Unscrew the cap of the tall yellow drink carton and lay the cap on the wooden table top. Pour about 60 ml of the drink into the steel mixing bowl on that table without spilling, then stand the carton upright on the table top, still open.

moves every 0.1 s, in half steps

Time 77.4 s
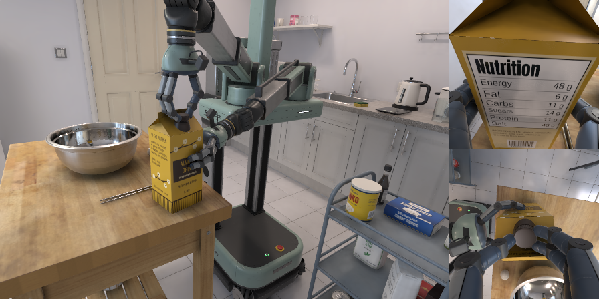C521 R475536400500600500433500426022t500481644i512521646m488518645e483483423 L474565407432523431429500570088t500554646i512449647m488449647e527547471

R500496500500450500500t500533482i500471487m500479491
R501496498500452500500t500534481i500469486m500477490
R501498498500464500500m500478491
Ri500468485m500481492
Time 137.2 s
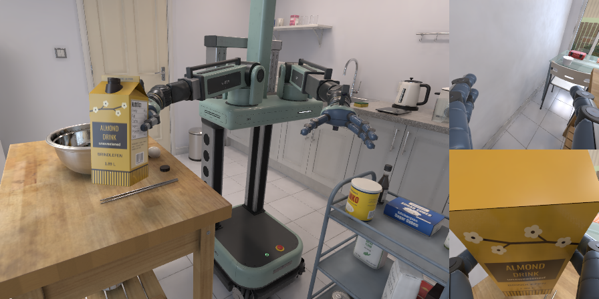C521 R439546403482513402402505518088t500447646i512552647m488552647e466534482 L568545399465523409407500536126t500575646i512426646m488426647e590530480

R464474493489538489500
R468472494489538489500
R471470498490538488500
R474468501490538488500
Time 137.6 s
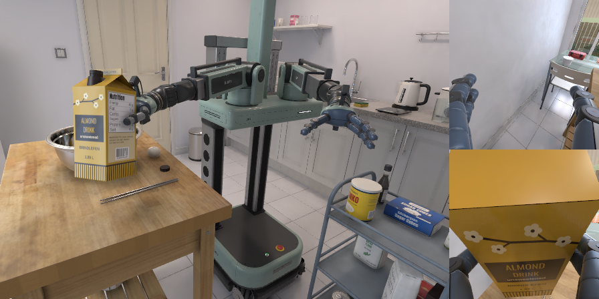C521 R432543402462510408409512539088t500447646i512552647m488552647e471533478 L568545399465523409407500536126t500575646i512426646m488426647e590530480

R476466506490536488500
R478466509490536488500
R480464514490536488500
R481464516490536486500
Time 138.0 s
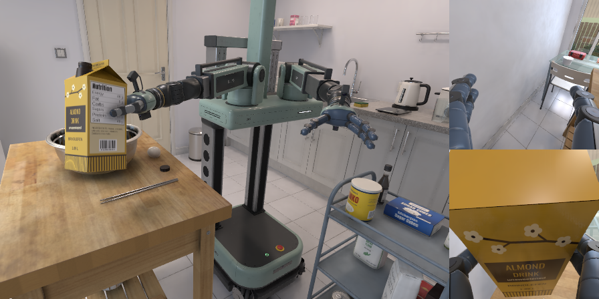C521 R428539403445509417420521556088t500447646i512552647m488552647e475531475 L568545399465523409407500536126t500575646i512426646m488426647e590530480

R484460520491536484500
R485462524491536484500
R487464529491536484500
R487466534491536484500
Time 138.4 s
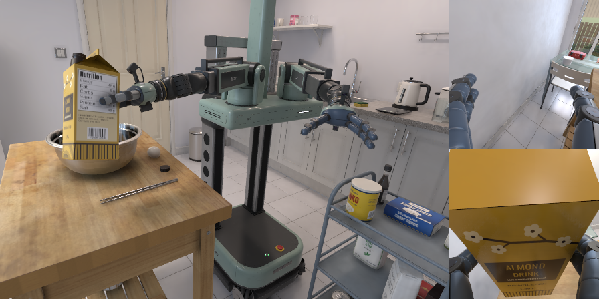C521 R424534407430511430435530570088t500447646i512552647m488552647e480526472 L568545399465523409407500536126t500575646i512426646m488426647e590530480

R488466536491534484500
R488468538492534482500
R488470536492534482500
R485472529492534482500
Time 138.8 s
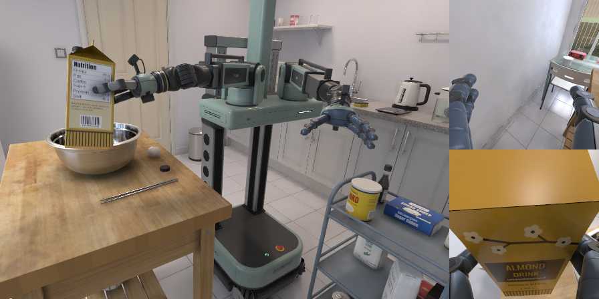C521 R421530413419517444454539579088t500447646i512552647m488552647e483520470 L568545399465523409407500536126t500575646i512426646m488426647e590530480

R481472523492534482500
R475472514493534480500
R476472508493532480500
R483478504495524485500
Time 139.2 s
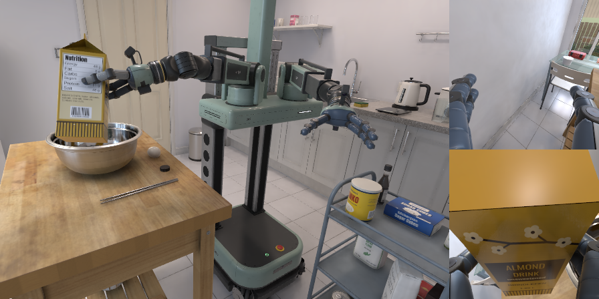C521 R417526416412525460474546585088t500447646i512552647m488552647e482513464 L568545399465523409407500536126t500575646i512426646m488426647e590530480

hold
hold
hold
R504494501497500501500
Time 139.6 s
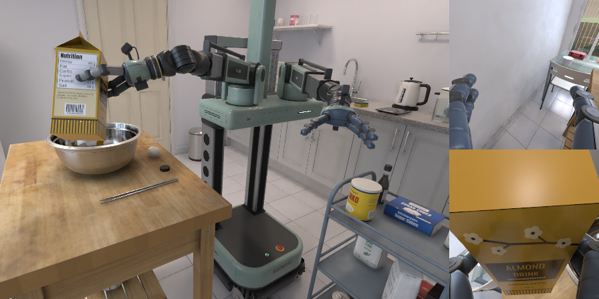C521 R416525417411528465481547586088t500447646i512552647m488552647e481511461 L568545399465523409407500536126t500575646i512426646m488426647e590530480

hold
hold
hold
R501494503497500501500
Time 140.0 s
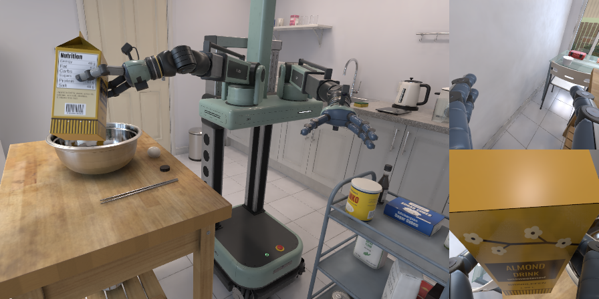C521 R416525417411528465481548586088t500447646i512552647m488552647e481511461 L568545399465523409407500536126t500575646i512426646m488426647e590530480

hold
R492488504496510494500
R486488503492518488500
R484502503482520485500
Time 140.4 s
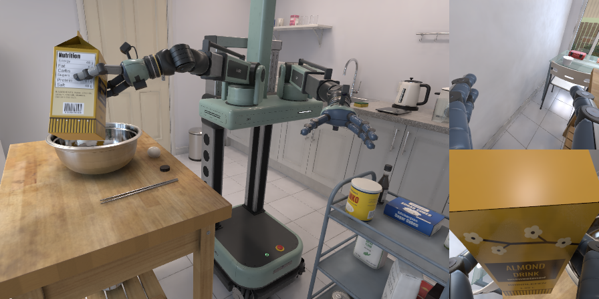C521 R415525417410530468486549586088t500447646i512552647m488552647e481510459 L568545399465523409407500536126t500575646i512426646m488426647e590530480

R488522504473516488500
R495542507465508491500
R499552508459504495500
R503552510458500497500
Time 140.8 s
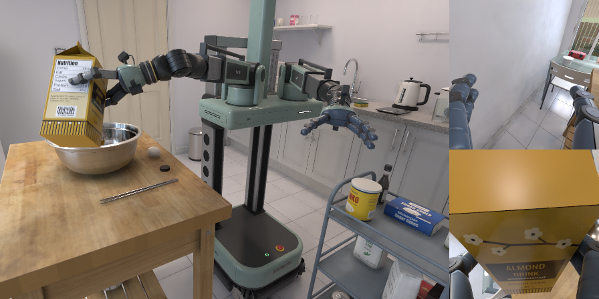C521 R413531417410530469495563577088t500447646i512552647m488552647e479514459 L568545399465523409407500536126t500575646i512426646m488426647e590530480

R504550508458500497500
R503542510458500497500
R502536511458500497500
R501526513458500497500
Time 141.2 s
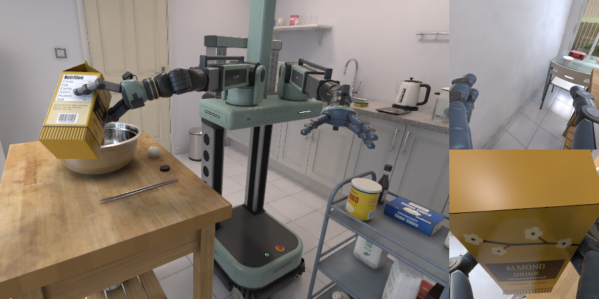C521 R413539418410524463496579561088t500447646i512552647m488552647e479524463 L568545399465523409407500536126t500575646i512426646m488426647e590530480

R502516511462500499500
R504506508469500497500
R502502505477500498500
R503498503485500499500
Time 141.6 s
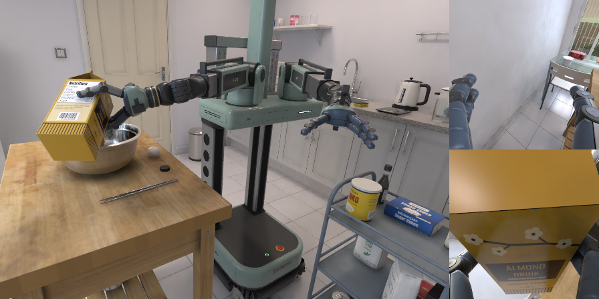C521 R413542420410518459497589546088t500448646i512552647m488553647e479529467 L568545399465523409407500536126t500575646i512426646m488426647e590530480

hold
hold
hold
hold
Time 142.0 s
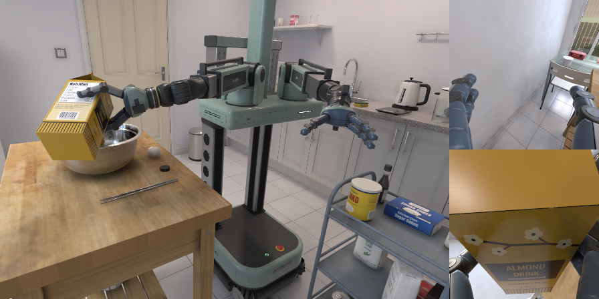C521 R413542420410517459497590544088t500448646i512552647m488553647e479529467 L568545399465523409407500536126t500575646i512426646m488426647e590530480

hold
hold
R503492503
hold
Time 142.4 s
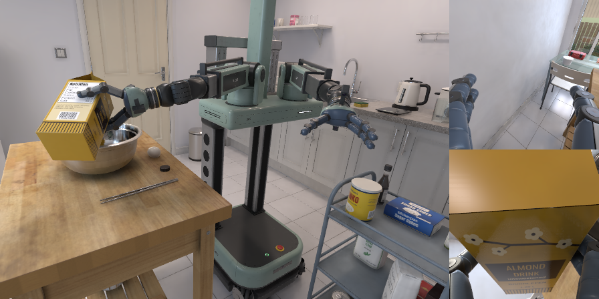C521 R413542420410518459497590544088t500448646i512552647m488553647e479529467 L568545399465523409407500536126t500575646i512426646m488426647e590530480

hold
R503492503
hold
hold
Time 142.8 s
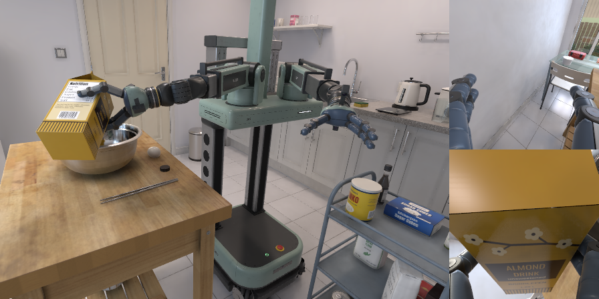C521 R413542420410518459497590544088t500448646i512552647m488553647e479529467 L568545399465523409407500536126t500575646i512426646m488426647e590530480

R502494501491500501500
R503496499487500500500
R503498497481500499500
R503498497479500499500
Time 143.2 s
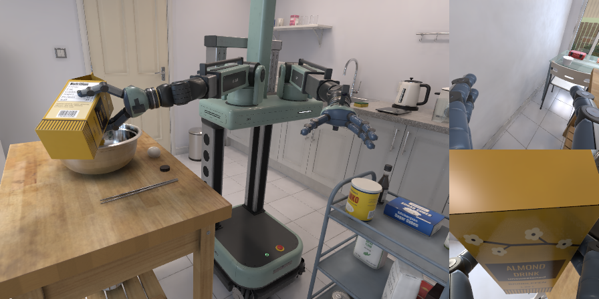C521 R413542420410516459498591541088t500448646i512552646m488553647e479530467 L568545399465523409407500536126t500575646i512426646m488426647e590530480

R503500497475500499500
R503500497473500498500
R503500497470500499500
R503500497470500499500
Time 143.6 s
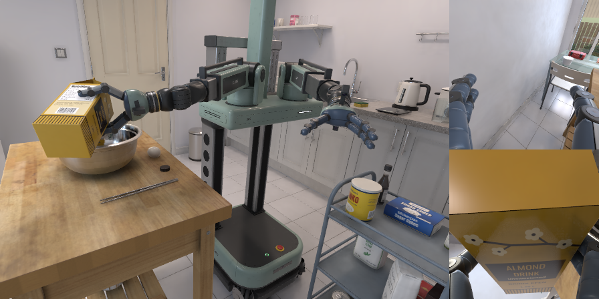C521 R413543419411511457499596527088t500448646i512552646m488553647e479533467 L568545399465523409407500536126t500575646i512426646m488426647e590530480

R503498499470500499500
R503498499473500498500
R504498501473500498500
R504500501475500499500
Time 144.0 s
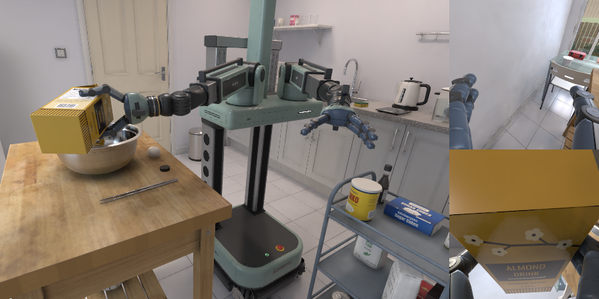C521 R413543418411505455500599512088t500448646i512552646m488553647e479536467 L568545399465523409407500536126t500575646i512426646m488426647e590530480

R503498503478500500500
R501498503483500500500
R501496503487500500500t500537494i500467496m500467496
hold
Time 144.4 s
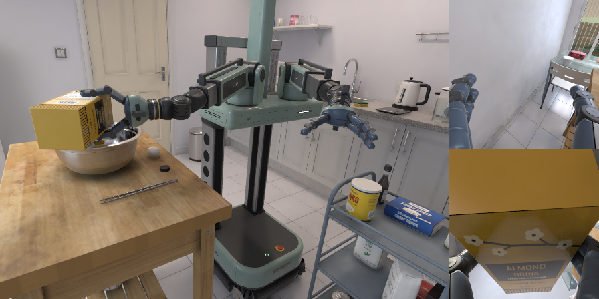C521 R413544418411501455500600502088t500448646i512553646m488553646e479539468 L568545399465523409407500536126t500575646i512426646m488426647e590530480

hold
hold
hold
hold
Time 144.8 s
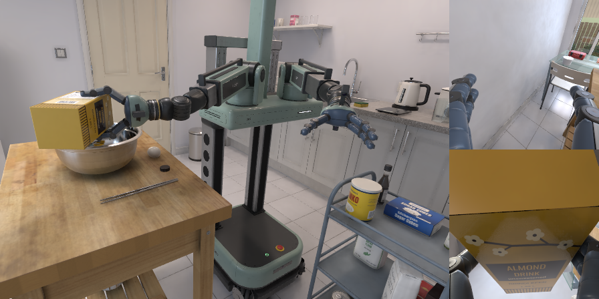C521 R413544418411501455500600501088t500448645i512553646m488553646e479539468 L568545399465523409407500536126t500575646i512426646m488426647e590530480

R504494501499500502500
hold
R503494503496500500500
R503492503487500500500
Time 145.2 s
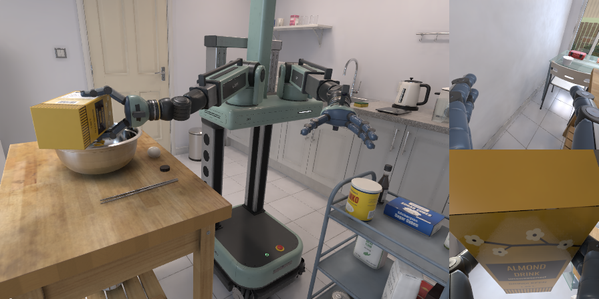C521 R413544418411500455500600501088t500448645i512553646m488553646e479539468 L568545399465523409407500536126t500575646i512426646m488426647e590530480

R502490505481500499500
hold
hold
R502494501496500500500
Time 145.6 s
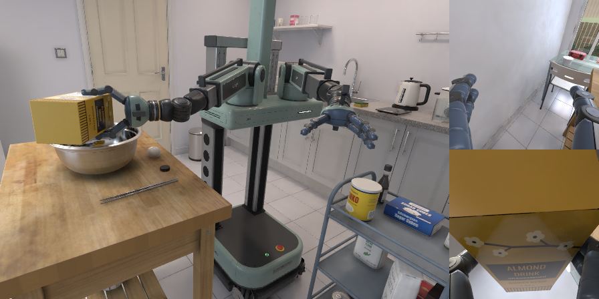C521 R413543419411498455501600493088t500448645i512553646m488553646e479540468 L568545399465523409407500536126t500575646i512426646m488426647e590530480

hold
hold
hold
hold
